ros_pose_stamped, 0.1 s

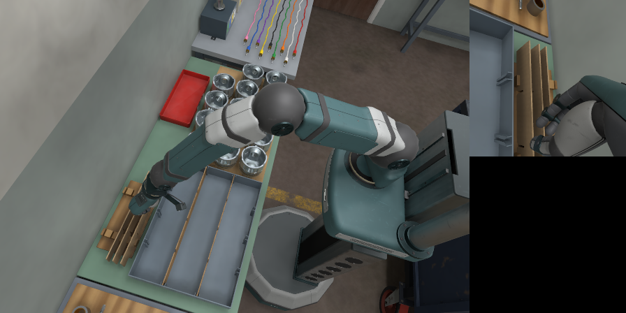R 633 208 139, -4 -32 -95, 70 67 -26, 12, tips 15 33 124, 21 60 126, 4 61 125. Base. Camera 391 491 1069, 3 -51 -86, -96 -27 12
pose: {position: {x: 0.6327, y: 0.2081, z: 0.1386}, orientation: {x: 0.375, y: 0.912, z: -0.159, w: 0.045}}
gripper: {position: 0.0120}
thumb: {thumb_x: 0.0149, thumb_y: 0.0332, thumb_z: 0.1244}
index: {index_x: 0.0215, index_y: 0.0599, index_z: 0.1258}
middle: {middle_x: 0.0039, middle_y: 0.0606, middle_z: 0.1254}
base: {forward: 0.0000, left: 0.0000, turn_left: 0.000}

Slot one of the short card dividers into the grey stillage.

pose: {position: {x: 0.6705, y: 0.2072, z: 0.1432}, orientation: {x: 0.276, y: 0.936, z: -0.209, w: 0.061}}
gripper: {position: 0.0118}
thumb: {thumb_x: 0.0151, thumb_y: 0.0331, thumb_z: 0.1244}
index: {index_x: 0.0215, index_y: 0.0600, index_z: 0.1258}
middle: {middle_x: 0.0039, middle_y: 0.0605, middle_z: 0.1254}
